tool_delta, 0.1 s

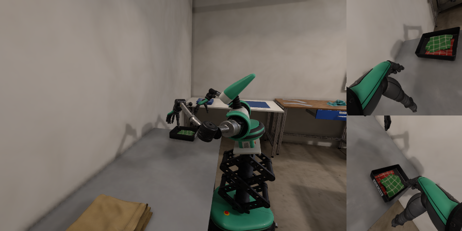R 273 450 1613, 0 100 -1, -99 0 -10, 96, tips 15 -12 123, 21 105 124, 4 107 125, -13 107 122, -28 104 102. L 7 451 1273, -1 100 -1, 48 0 -88, 96, tips 15 12 123, 21 -104 125, 4 -106 126, -13 -107 122, -28 -105 102. Base. Camera 681, 0 29 96, 100 1 0

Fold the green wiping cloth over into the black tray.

R500497495500500503500t500500501i500500500m500499500r500500500l500499501 L497510494500500496500t500500501i500498500m500501500r500500500l500500500 B500500500
